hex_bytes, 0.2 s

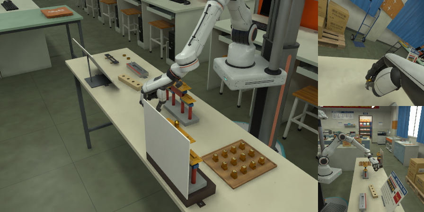R -43 717 1135, -6 100 1, -98 -6 19, 4, tips 22 53 176, 34 78 178, 9 79 178, -14 60 79, -31 59 72. Base. Camera 781, -1 52 86, 100 2 0

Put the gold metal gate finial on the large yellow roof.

7A87D3656800800800FFF800800800800800800800800800800800800800800800800800800
